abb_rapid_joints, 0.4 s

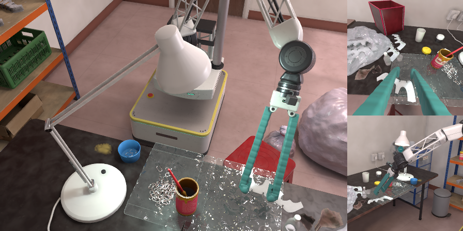R joints -41 25 99 137 -37 76, 893 506 760, 58 -4 -81, -6 -100 0, 54. Torso joints 100. Camera 1424 399 1578, -66 -21 -72, -30 95 0
MoveAbsJ [-41.3,24.8,99.5,136.5,-36.9,75.9], vmax, fine, tool0;
g_MoveTo 53.9;
Set_torso [99.7];

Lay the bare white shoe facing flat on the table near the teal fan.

MoveAbsJ [-41.6,25.9,99.8,134.8,-35.9,78.1], vmax, fine, tool0;
